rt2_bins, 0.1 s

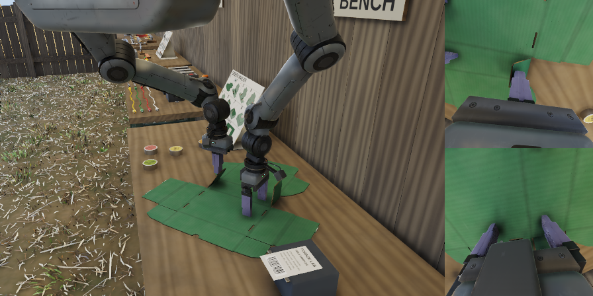R 392 -80 15, 0 0 -100, 100 -5 0, 94. L 456 87 70, 0 0 -100, 5 100 0, 0. Base. Camera -460 -436 611, 80 44 -40, 48 -88 -2

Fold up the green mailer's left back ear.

0 128 128 128 128 128 128 0 128 121 119 128 128 128 255 128 128 128
